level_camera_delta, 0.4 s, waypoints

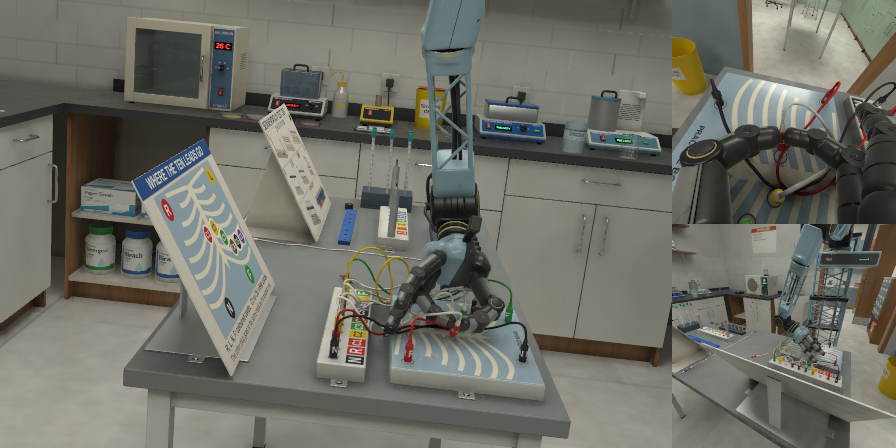R 228 442 1226, -5 50 -86, -99 -13 -2, 2, tips 0 -15 159, 30 94 176, 0 10 162, -30 95 176. Camera 1298, 2 24 97, 100 -9 0

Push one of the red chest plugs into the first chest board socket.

R499502512500500500498t500518489i500501500m500471479r500500500
